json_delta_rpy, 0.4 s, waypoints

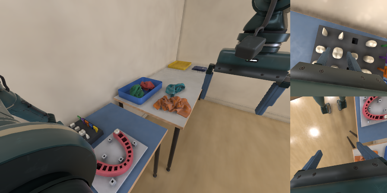R 417 6 493, 0 0 -100, 0 100 0, 110. L 130 745 92, -3 45 -89, 100 5 -1, 52. Base. Camera 103 52 646, 70 49 -52, 58 -82 0

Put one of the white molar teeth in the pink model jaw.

{"left": {"position": {"x": 0.2, "y": -0.3, "z": -31.6}, "rotation": {"roll": 0.1, "pitch": 0.0, "yaw": 0.0}}, "base": {"forward": 0.1, "left": 0.0, "turn_left": 0.0}}
